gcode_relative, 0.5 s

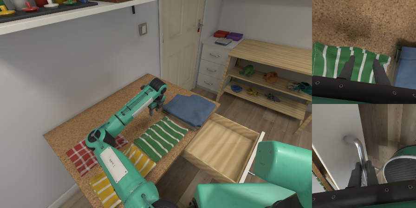R 412 -298 694, 34 64 -69, -46 -53 -72, 12. L 653 290 908, 14 15 -98, 71 -70 -1, 41. Base. Camera -14 248 1555, 75 3 -66, 0 -100 -4

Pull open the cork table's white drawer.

T1 G91 G1 X1.6 Y1.2 Z0.0 A-0.1 B-0.3 C0.3 S35.5
T2 G91 G1 X-0.3 Y-0.5 Z0.3 A0.1 B0.0 C0.0 S40.5
M100 (base) -0.2 0.0 -0.1
